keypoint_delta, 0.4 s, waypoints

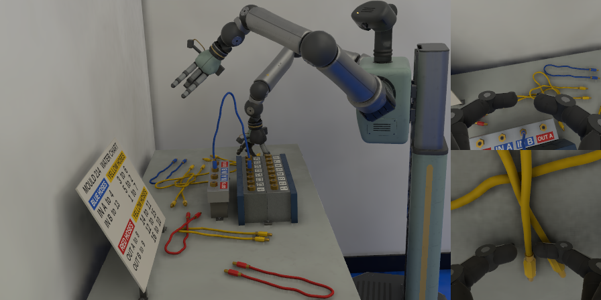R 101 720 2153, 5 99 11, -62 -6 79, 16, tips 0 -18 129, 23 103 129, 0 16 130, -23 101 131. L -141 323 1777, -67 71 20, 28 -1 96, 16, tips 0 18 129, 23 -102 129, 0 -16 131, -23 -101 131. Base. Camera 726, -2 30 95, 100 5 0

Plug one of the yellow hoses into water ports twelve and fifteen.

R501511500495500505504501493t500506500i500500500m500497501r500502499 L500500500502500504499500495t500500500i500500500m500499500r500498498 B500500500
